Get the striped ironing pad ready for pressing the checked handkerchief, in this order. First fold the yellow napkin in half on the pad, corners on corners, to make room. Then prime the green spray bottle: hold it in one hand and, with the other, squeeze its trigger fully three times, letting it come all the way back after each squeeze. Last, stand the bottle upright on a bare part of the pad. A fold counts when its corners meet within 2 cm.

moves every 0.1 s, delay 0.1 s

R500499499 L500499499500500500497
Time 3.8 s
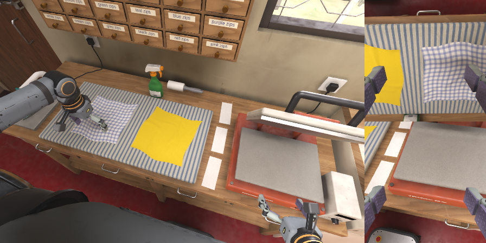C556 R578655284506561579599504490106e588585167 L414651350500600500404500529106e383574277

L503501499501498499500
L508504499501494498488
L517509499502486496500
L526514500504478494483
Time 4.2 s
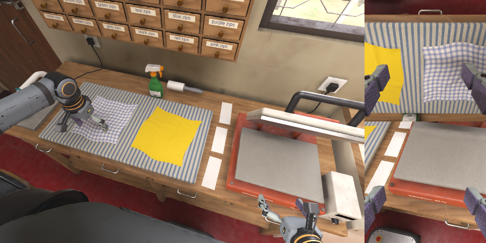C556 R578655284506561579599504490106e588585167 L416652350502600501403502523094e384577276

R501500499 L536519499505469491500
L544522499505462489481
L549523498504457487500
L550521497503455486481
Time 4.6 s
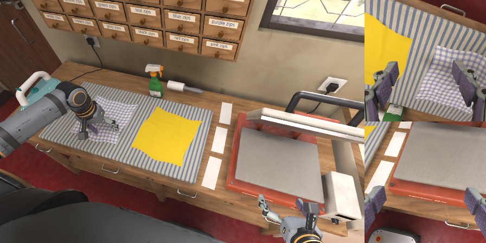C556 R578655284506561579599504490106e588585167 L429659350511599509402512484070e390590272

L550519496502454485500
L548516495502455484481
L546514494500455483500
L545512493499455483484
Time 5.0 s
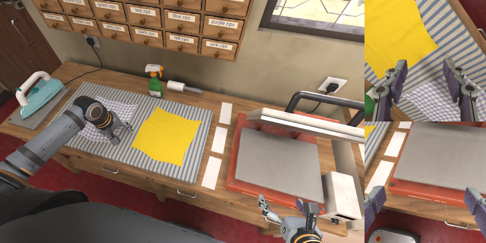C556 R578655284506561579599504490106e588585167 L445666348521596519427528438046e398602265

L543510492497455482500
L542508491496456481491
L539506491495456481500
L538505490494457480500
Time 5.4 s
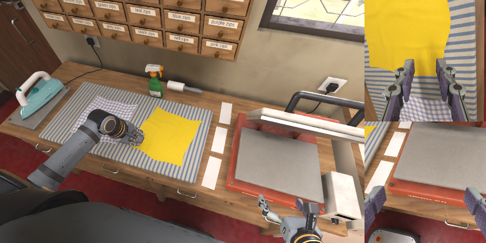C556 R578655284506561579599504490106e587585167 L459669346528592528473536410032e408611257

L536504489493457479500
L535503489492458479500
L534502489491458478500
L532501489490458478500
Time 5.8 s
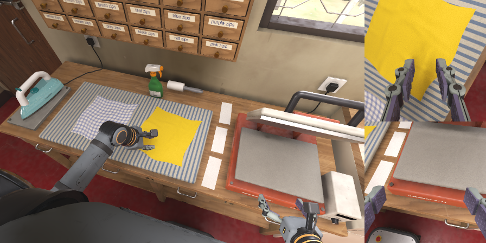C556 R578655284506561579599504490106e587585168 L471671343534587536527527408032e419617248

L530500489490461479500
L526499490491465480500
L520500492492472484500
L514499494494480488500
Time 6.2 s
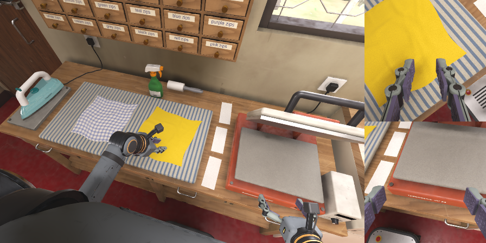C556 R578655284506561579599504490106e587585168 L480671340537583542567507426032e429620240

L509499496496488492500
L504499498498494496500
hold
hold
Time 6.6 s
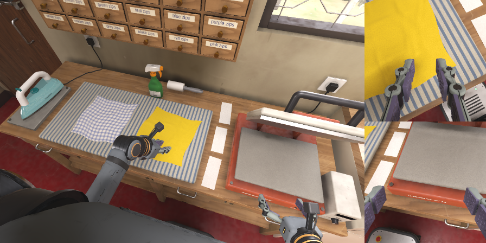C556 R578655284506561579599504490106e587585168 L482671339538582543575500433032e433620238

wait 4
L499499499
hold
hold
hold
R499500499 L499501499
R499505499e500505500 L499506499e500506500
R499513499e501514500 L499514499e500514500
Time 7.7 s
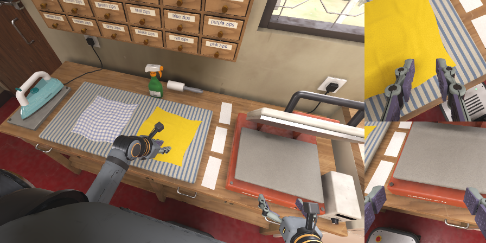C556 R578655284506561579599504490106e587585167 L482671339538582543575500433032e432620238

R500523500e499523500 L500522500e501523500
R500528500e495529499 L500527500e501527500
R499528500e496530499 L500528500e501527500
R499523500e503524501 L500523500e499526500
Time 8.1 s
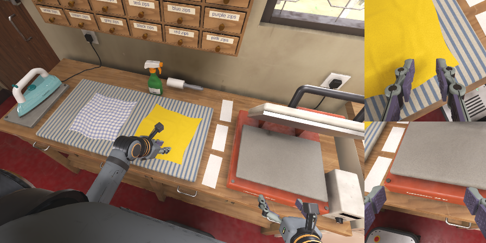C556 R578656284506561579599504490106e586585167 L482671339538582543575500433032e433620238

Re506514501 L499514499
hold
hold
hold
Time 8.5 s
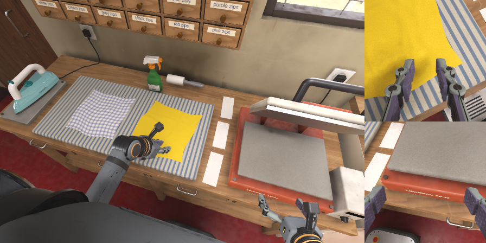C556 R578655284506561579599504490106e587585168 L482671339538582543575500433032e432620238

L505502497502500498500
L513505493504501496500
L526510487508502493500
L536513481511501490500
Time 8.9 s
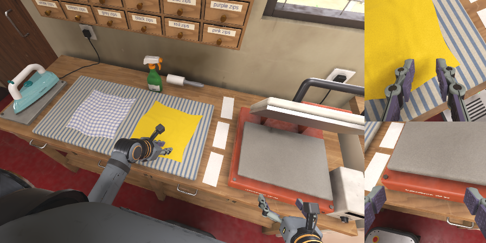C556 R578655284506561579599504490106e588585167 L486672337542579545574500433032e436620234

L539516478512500489500
L535518479511498490500
L524520485508498493500
L514521491
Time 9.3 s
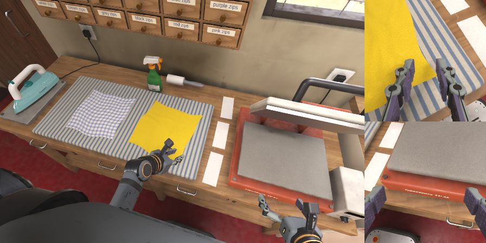C556 R578655285506561579599504490106e587585168 L497678331549568555574500433032e449618224

L505521496502500498500
L501519499
L500515499
L499511499
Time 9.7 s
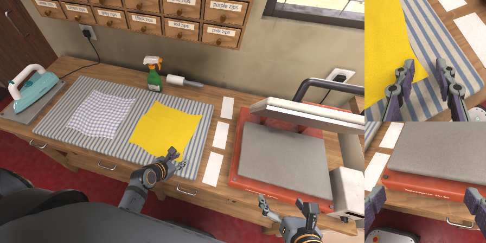C556 R578655284506561579599504490106e587585168 L499685330550566556574500433032e450618225

hold
hold
hold
hold
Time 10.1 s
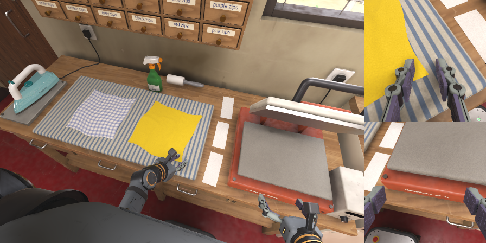C556 R578655285506561579599504490106e587585168 L499686330550565557575500433032e450618226

L499502500499500500490
L498503501499500500481
L497503502
L496503502499500500470
L497503502
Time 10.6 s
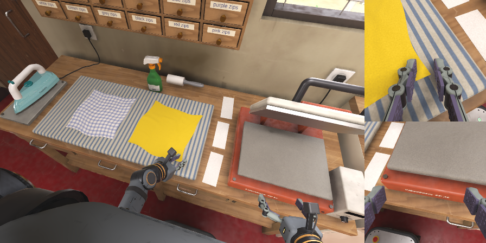C556 R578655284506561579599504490106e587585168 L499686331550565557575501433015e449618226

L497502501
L497502501
L497502502
L497502502
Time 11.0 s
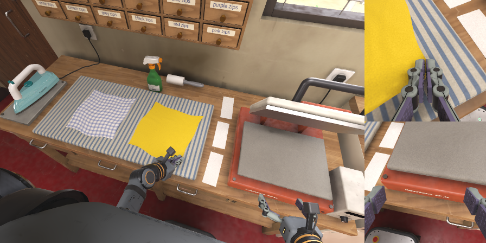C556 R578655285506561579599504490106e587585168 L498686331550565557575500433001e448619227

L497501501
L495498501498500502500
L492493501496500504500
L485485503492500507500
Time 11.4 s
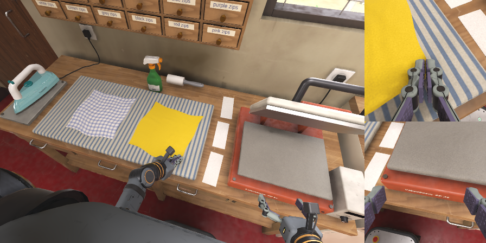C556 R578655284506561579599504490106e587585168 L497686331550567556575500433001e447619227

L478479506489500509500
L468480511488500511500
L460485516488499510500
L453491520492499508500
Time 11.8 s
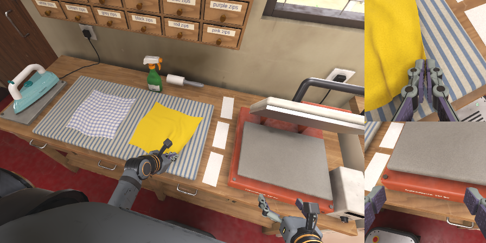C556 R578655285506561579599504490106e587585168 L489680334543577547574500433001e440620232

L448495521
L446498522498500502500
L446499521
L446499521
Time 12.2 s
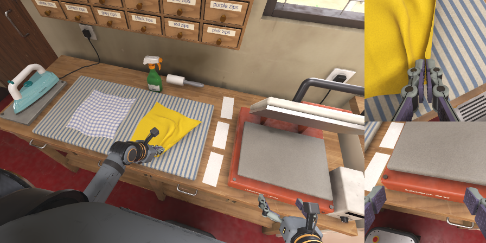C556 R578655284505561579599504490106e588585168 L473679340539582543575500434001e420617243

L448499520
L456499517
L467500513
L480500508
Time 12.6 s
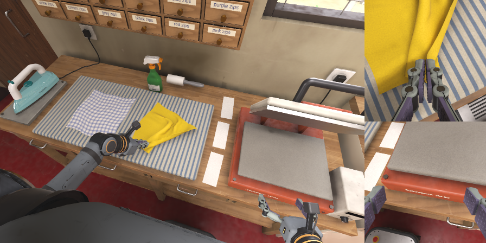C556 R578655284506561579599504490106e588585167 L457679347539582542575499433001e405609251

hold
hold
hold
hold
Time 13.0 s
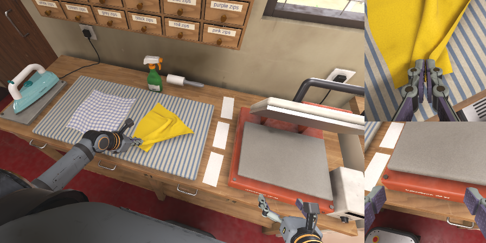C556 R578655284506561579599504490106e588585168 L454679348538582543575499434001e403607252

L492502501500498500500
L482505502500496500500
L472509505500493500500
L467512506500493500500
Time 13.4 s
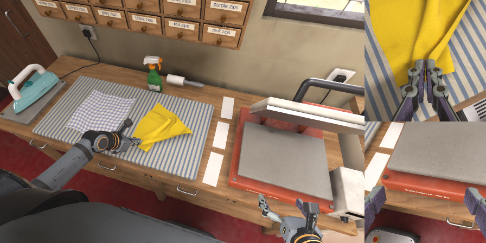C556 R578655284506561579599504490106e587585168 L450680349537582544576500436001e401606253

L472513506500494500500
L481511504
L490506502
hold
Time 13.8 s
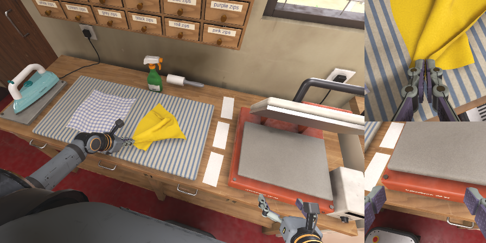C556 R578655284506561579599504490106e588585167 L442684351535582546580499440001e400605254

hold
hold
L500500499500500501520
hold
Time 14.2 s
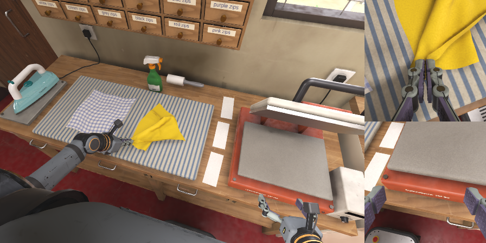C556 R578655284506561579599504490106e588585168 L441684351534582546580500441001e400605254

hold
hold
hold
hold
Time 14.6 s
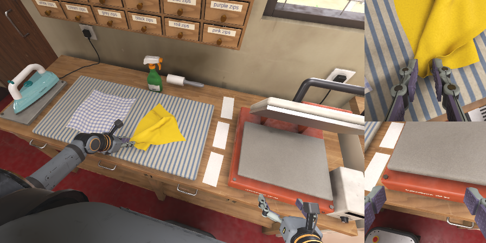C556 R578655284506561579599504490106e588585168 L441684351534582546580500441022e400605254

L500498500
L500494500
L501487500
L504478501500501500500
L510471505500502499504
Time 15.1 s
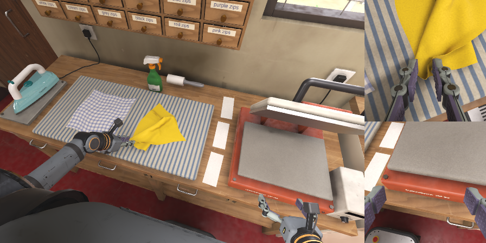C556 R578655284506561579599504490106e588585167 L442681351534582546580500440022e398603255

L524469514501505499500
L539472523501508498508
L554476532501513499500
L563479536500516499500
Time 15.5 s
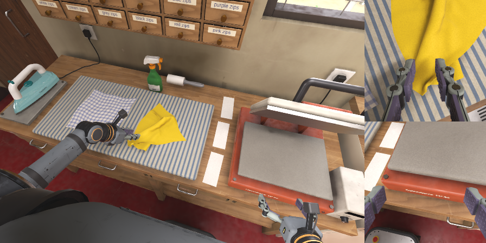C556 R578655284506561579599504490106e588585168 L452672358539581544575499434030e403607259

L567480537500519500500
L565480534500519501500
L553482526500517502500
L539486517500512502500
